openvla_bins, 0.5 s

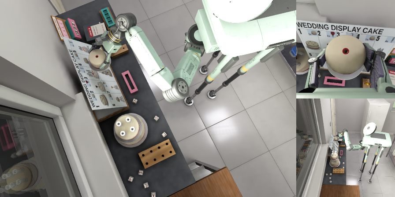R -244 -194 999, -63 51 59, -51 -84 18, 80. Base. Camera 1287, 0 -21 -98

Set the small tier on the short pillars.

163 206 84 128 121 95 150 128 128 128
